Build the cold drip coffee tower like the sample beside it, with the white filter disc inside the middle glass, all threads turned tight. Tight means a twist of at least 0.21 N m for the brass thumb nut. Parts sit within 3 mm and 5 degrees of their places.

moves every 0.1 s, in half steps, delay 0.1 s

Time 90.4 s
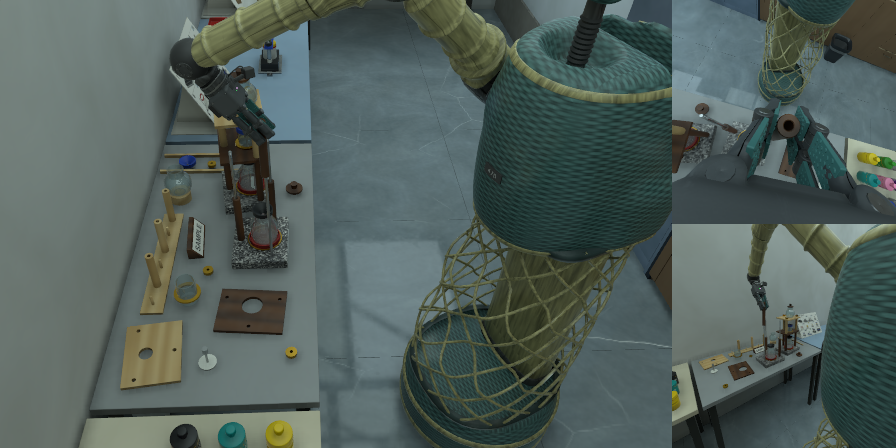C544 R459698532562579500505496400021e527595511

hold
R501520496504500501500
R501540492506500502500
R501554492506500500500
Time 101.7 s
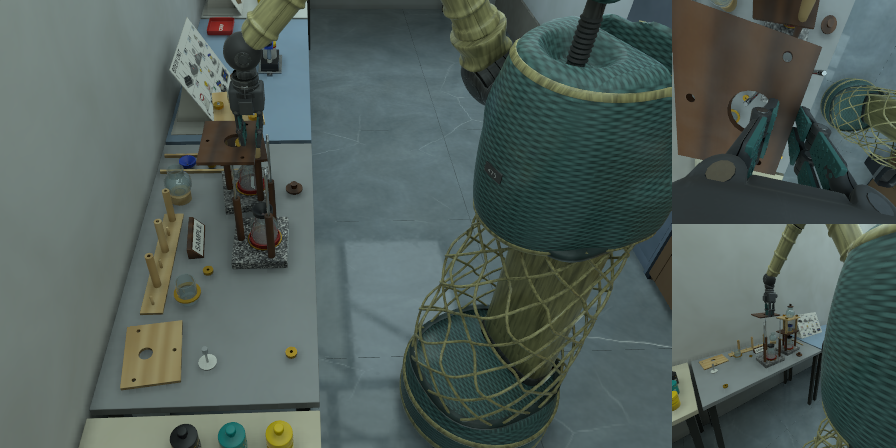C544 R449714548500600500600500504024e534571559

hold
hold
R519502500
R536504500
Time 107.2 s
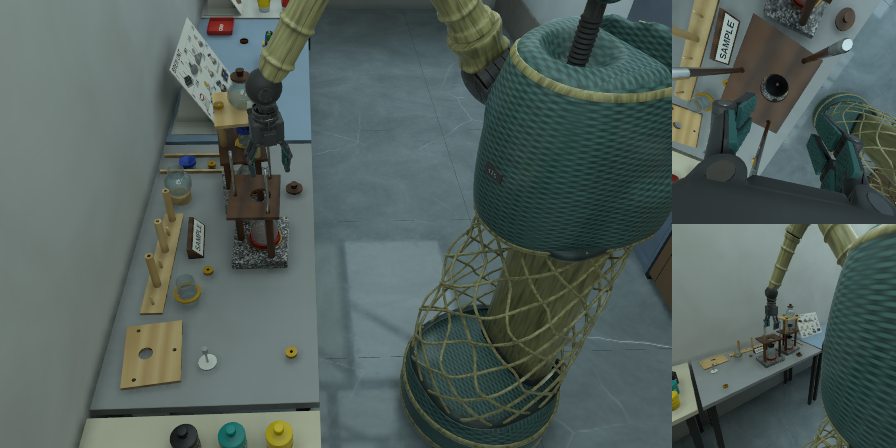C544 R457729543499600500594501535076e527574562

R430442453501456498500e485508518
R425468447500456500500e466524512
R426502439500456500500e448540499
R432532432500454500500e434554490
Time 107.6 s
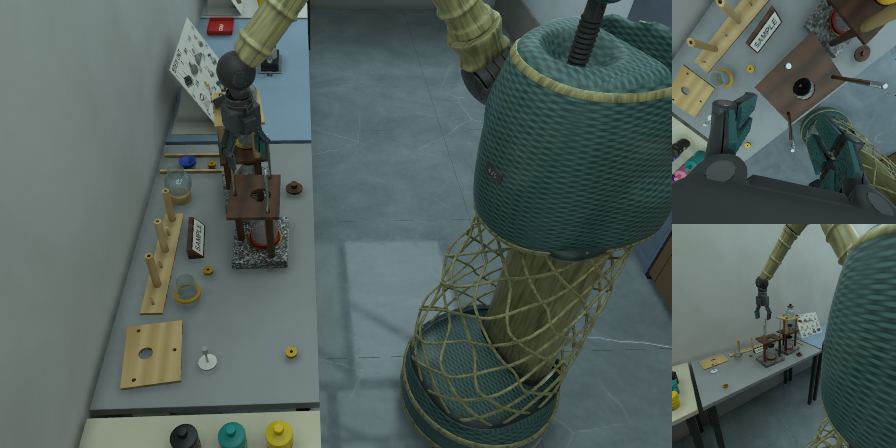C544 R442719533500600500577500563076e521579564

R441554431499454502500
R446568435499454502500
R449574438499452502500
R450578441497452501500
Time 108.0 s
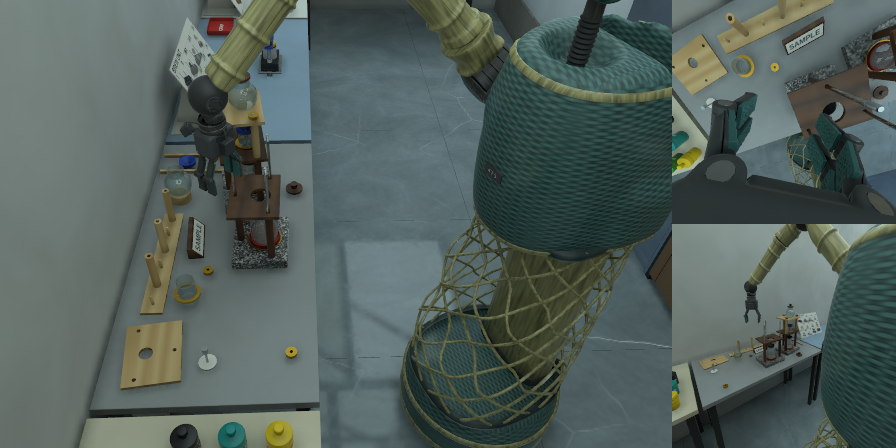C544 R428732517500600501547499588076e506594559

R451582445497454501500
R452584448497454501500
R452586450499454502500e439592486
R452586454499456502500
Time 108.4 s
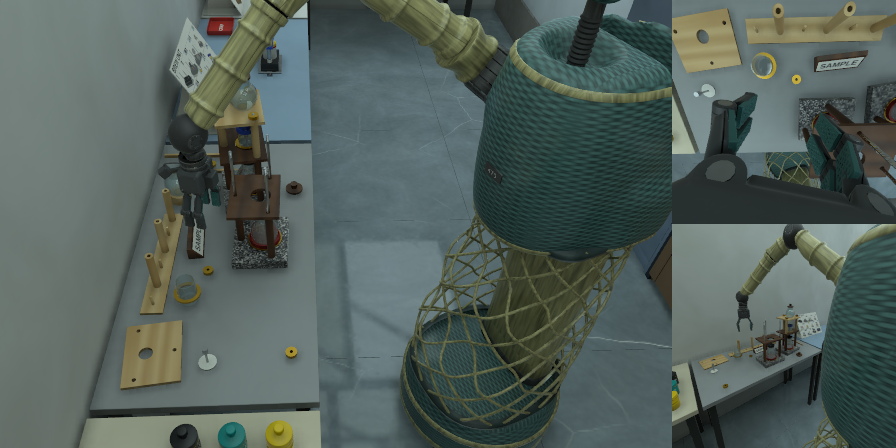C544 R419748507501600500518500598076e492613556

R455590459497458501500
R458594462497460501500
R463598466499464502500
R470598471499466502500
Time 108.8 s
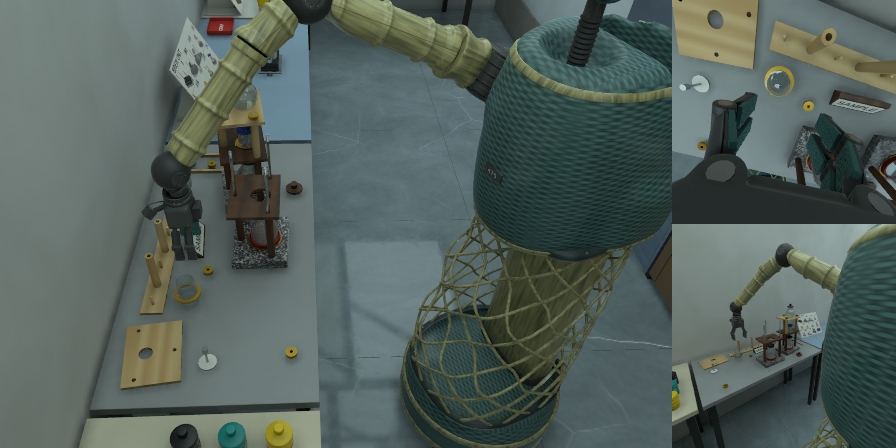C544 R408769498501600500484500599076e482634551

R481586481499474502500
R491568490499482502500
R497538497497490501500
R503514499
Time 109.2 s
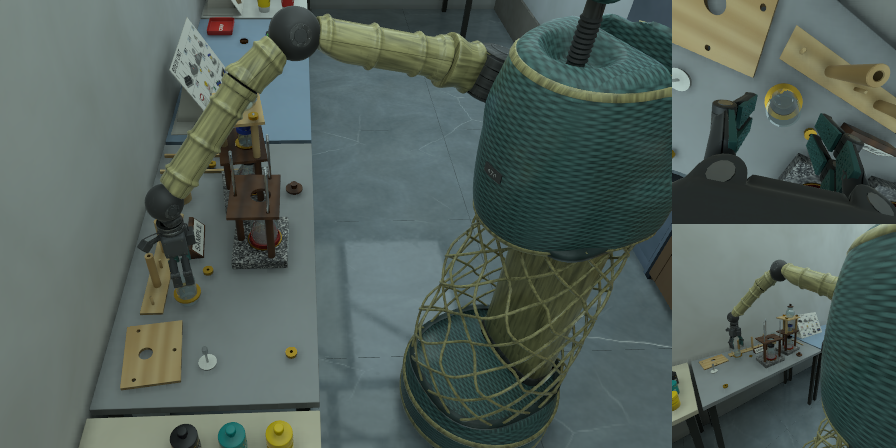C544 R404783495501600501469500595076e478647548

R502500501499500502500
hold
R501502498
R501518498
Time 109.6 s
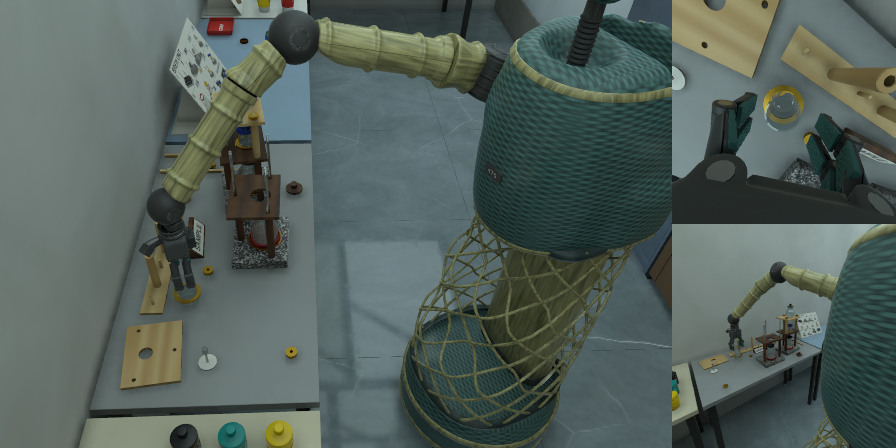C544 R405784495500600500469500595076e478647548

R501532498499502502500e495522496
R501538498e493528496
R501536498e496526494
R502526501e497518497
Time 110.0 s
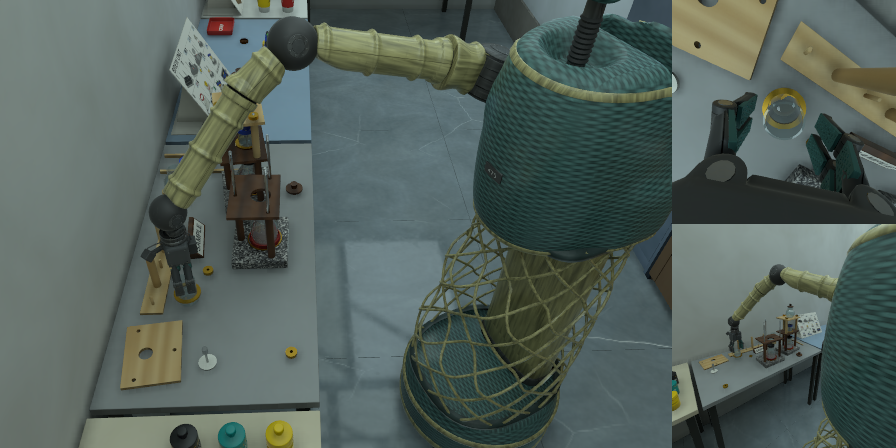C544 R405791495500600500470500595076e477653547

R500514500e497512501
hold
hold
R502500501500500500463
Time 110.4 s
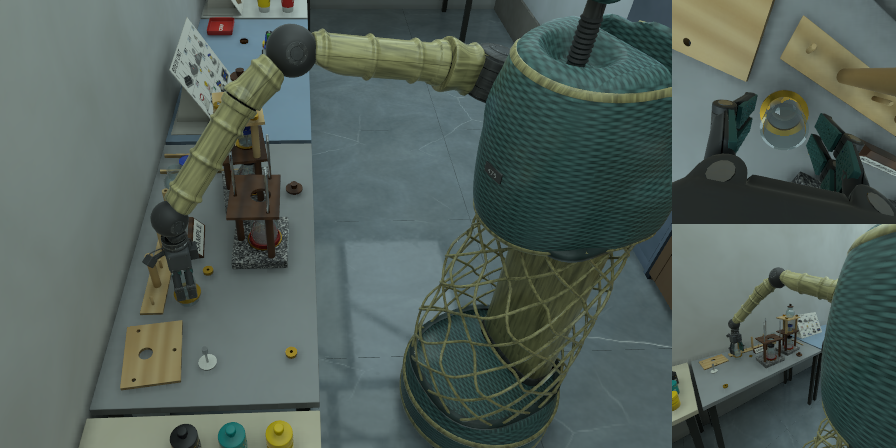C544 R405794495499600500470500595076e477654547

R502500501
hold
hold
hold
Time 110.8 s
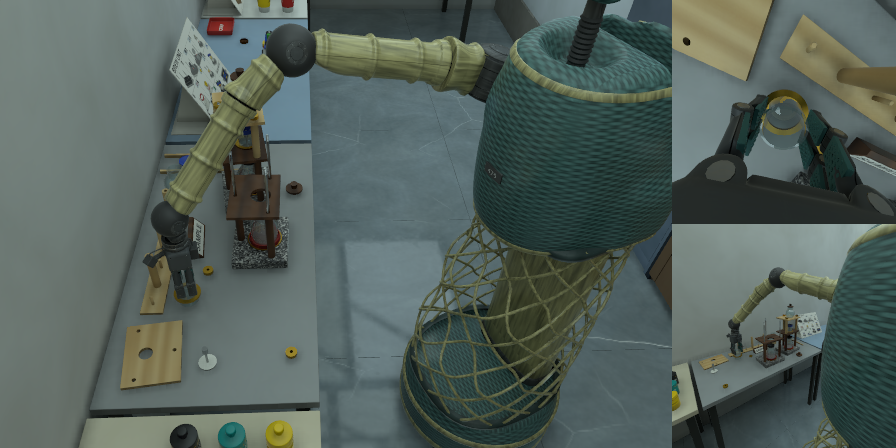C544 R405794495499600500470500595052e477654547

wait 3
R501484498
R501466498
R501436503
R502410505502498501500
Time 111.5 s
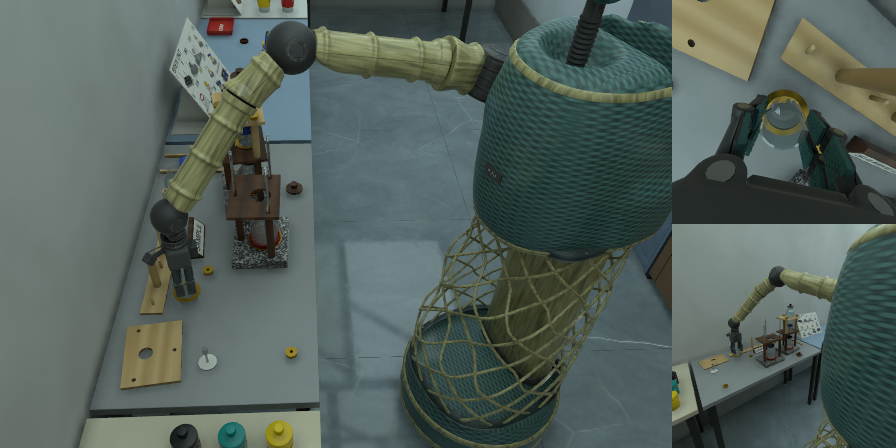C544 R405789495499600500470500595052e478649548

R505392510502490501500
R509390516500478500500
R513392523501464498500e517428561
R517394531501454498500
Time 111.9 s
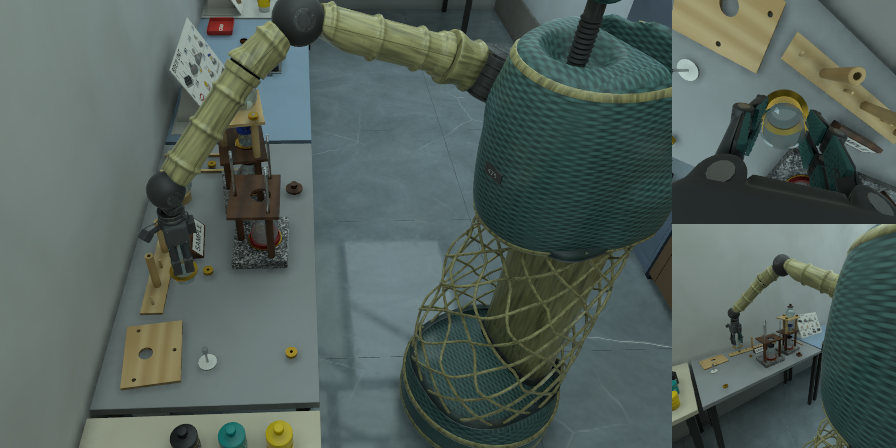C544 R406767498499600500459500591052e482632557

R521398539501448498500
R526398541501442498500
R533400545500438500500
R538404549500436500500
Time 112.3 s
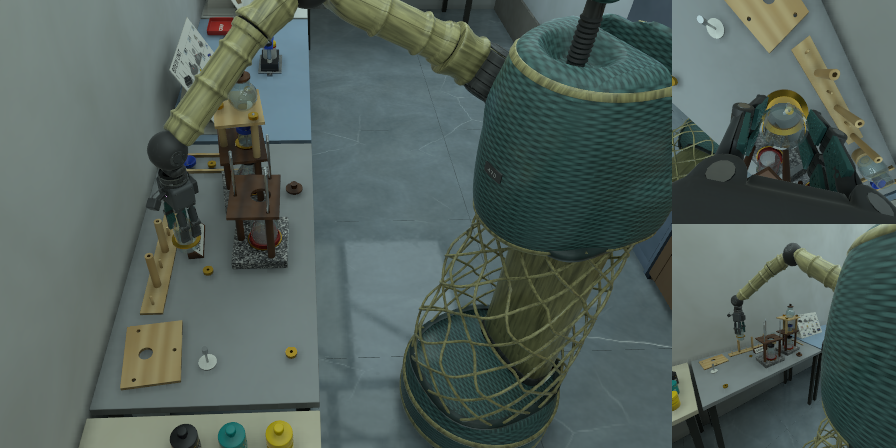C544 R412743507499600499422499563052e487617573

R542410550501436498500e531456595
R545414547501436498500e533464596
R552418545501436498500e537464595
R560420546503436499500e540466592
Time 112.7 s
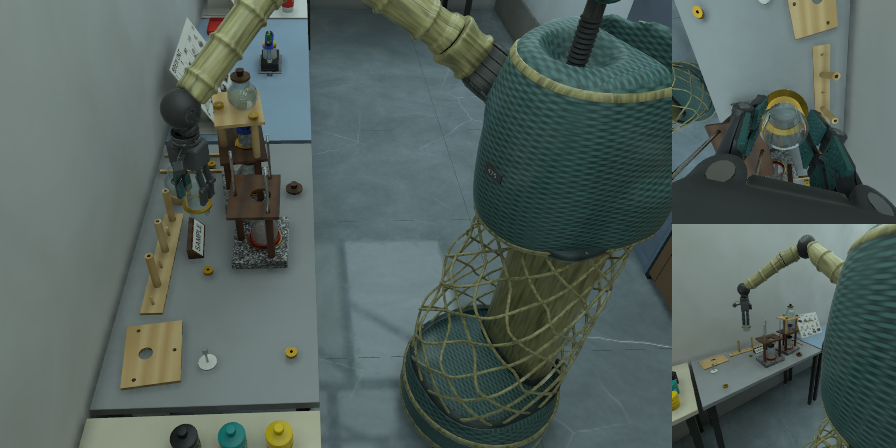C544 R420726516499600499403499526052e495608594

R569426547503434499500
R572434550501434498500
R575448557501436498500
R579464565501438498500e545502608
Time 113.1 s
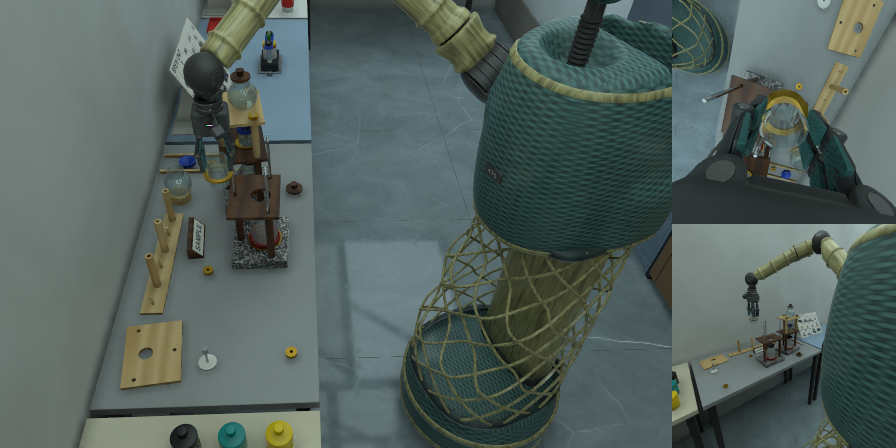C544 R435711527499600499403499478052e505603615

R575490572501442498500e539518608
R566514573501446498500e532530600
R546546562501452498500e516540577
R526574547503458499500e496548549
